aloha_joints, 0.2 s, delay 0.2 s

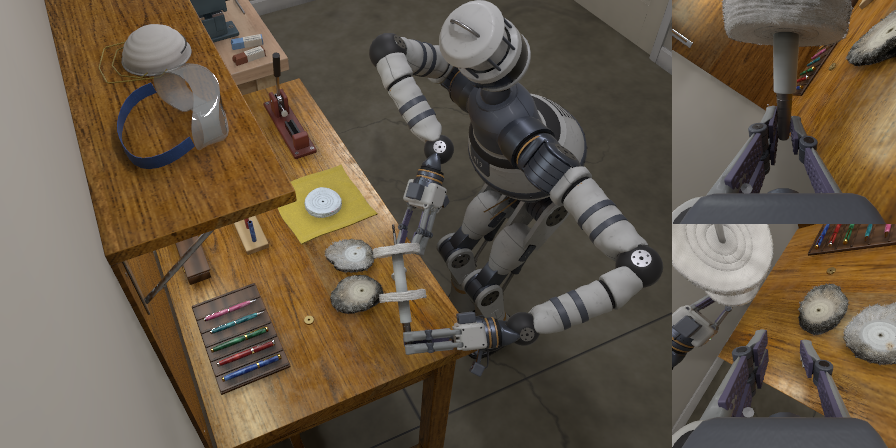R joints 150 -7 69 109 -126 -47 129, 400 204 907, 60 54 -59, 40 -84 -36, 40. L joints 148 100 37 104 -138 17 -16, 505 423 878, 94 -33 -5, -23 -57 -79, 14. Torso joints 378. Camera 867 1054 2057, -22 -63 -74, -92 39 -6
[2.578, 1.740, 0.642, 1.821, -2.410, 0.295, -0.283, 0.12, 2.615, -0.125, 1.207, 1.900, -2.200, -0.821, 2.258, 0.33, 0.378]

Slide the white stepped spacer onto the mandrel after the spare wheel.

[2.578, 1.739, 0.641, 1.821, -2.407, 0.298, -0.280, 0.00, 2.606, -0.179, 1.145, 1.832, -2.026, -0.790, 2.032, 0.33, 0.379]
